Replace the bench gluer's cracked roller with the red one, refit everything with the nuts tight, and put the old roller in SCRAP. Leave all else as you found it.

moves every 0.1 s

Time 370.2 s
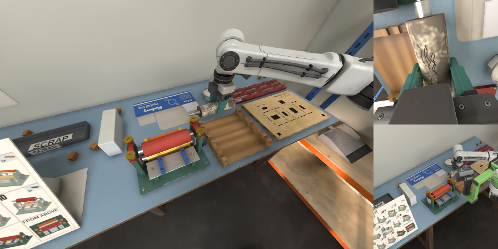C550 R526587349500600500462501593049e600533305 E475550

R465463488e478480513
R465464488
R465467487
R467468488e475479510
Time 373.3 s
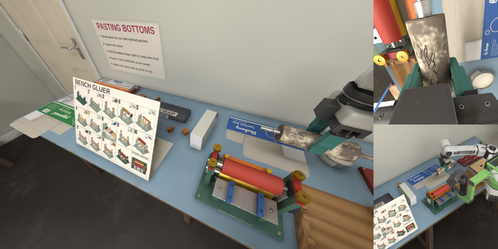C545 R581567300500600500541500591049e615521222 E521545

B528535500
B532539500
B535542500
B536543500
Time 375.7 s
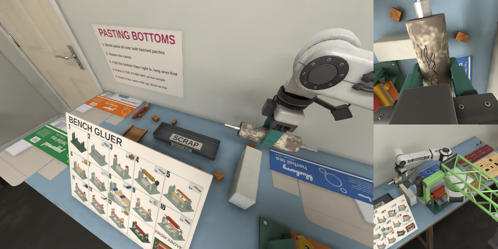C545 R556575312500600500541500591049e606524240 E521545

R452514522e471506535
R452514522e468507535
R452513522e466506533
R452514522e465507531
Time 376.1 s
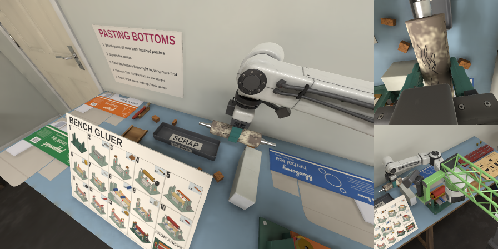C545 R535583322500600500541500591049e592527255 E521545

R452515522e462508529
R453515522
R453516522
R453516522
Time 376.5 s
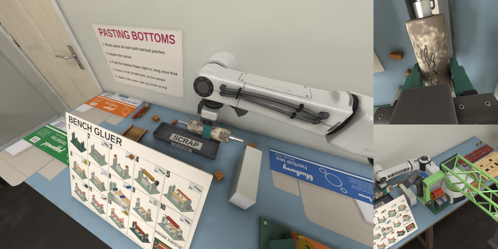C545 R515590332500600500541500591049e575532267 E521545

R454517521e453509521
R457518520e455506517
R461518519e456507514
R473518513e468511508
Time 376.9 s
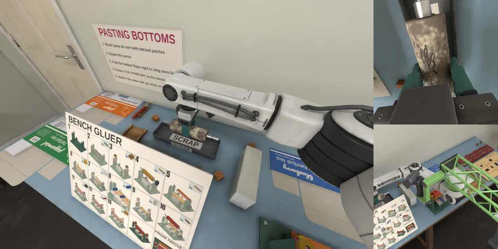C545 R497599340500600500541500591049e556536274 E521545

R486513507e482507504
R496507503e494505501
Re500500500
hold
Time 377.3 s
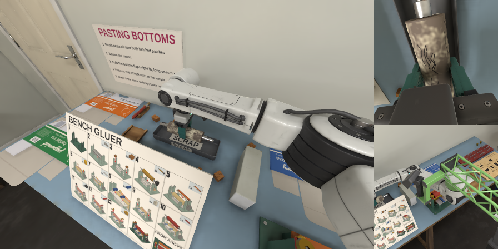C545 R495602341500600500541500591049e551538276 E521545

hold
R501504500
R501511501
R501516500
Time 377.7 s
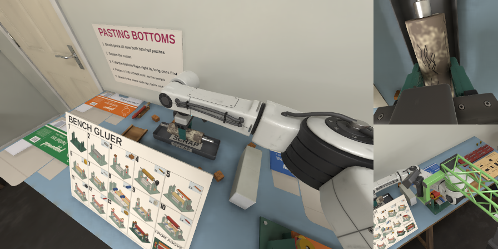C545 R495606341500600500541500591049e551539275 E521545

R500516500
R500513500
R500509500
R500505500
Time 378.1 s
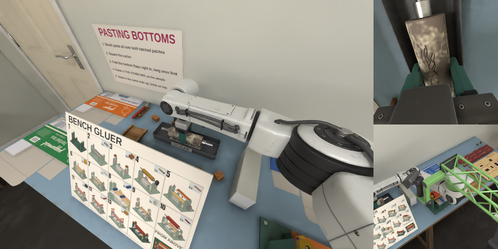C545 R496612341500600500541500591049e550543275 E521545

R500506500500501500510
R500504499500500500508
R501500499500500500500
hold
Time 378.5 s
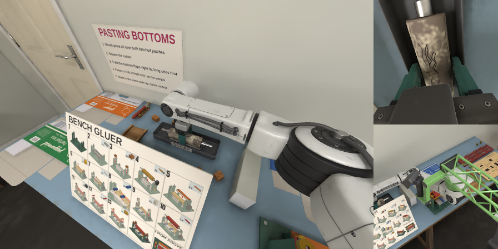C545 R496613341500600500541500591057e550544275 E521545

R500500500
hold
hold
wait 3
R500492500
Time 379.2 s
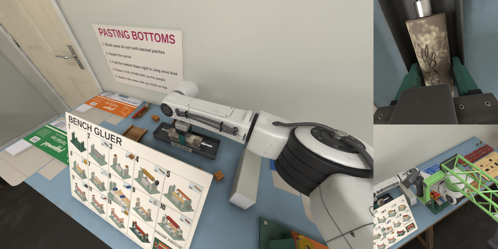C545 R495613341500600500541500591057e549544275 E521545

R500484499e503488501
R500476498
R500472497500500500537
R501466492
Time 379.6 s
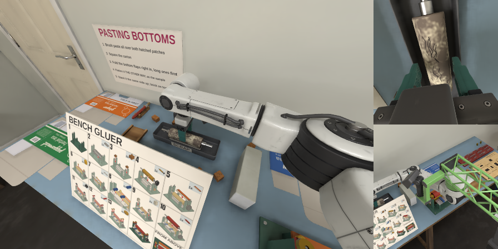C545 R496605341500600500541500591057e551539275 E521545

R503460486
R504456483e519476496
R503456483e516473497
R502458483
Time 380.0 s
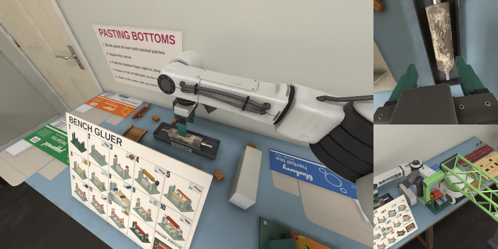C545 R497587335500600501541499591074e558530274 E521545

R502462484
R502471488
R502481493
R501491496
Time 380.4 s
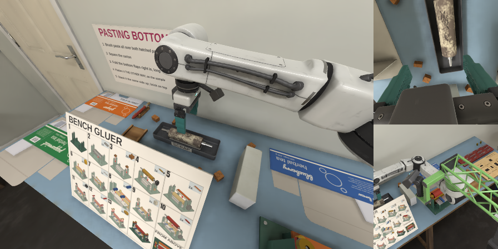C545 R498574329500600500541500591094e562524273 E521545

hold
hold
hold
hold
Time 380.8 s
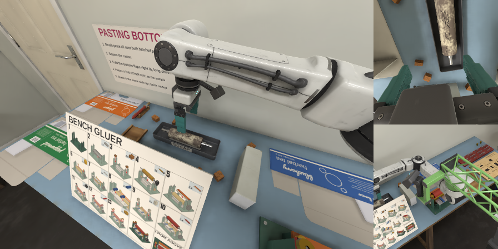C545 R498573329500600500541500591094e562523273 E521545

hold
hold
hold
hold
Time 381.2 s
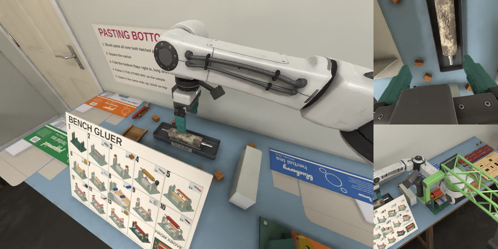C545 R498573329500600500541500591094e562523273 E521545

done
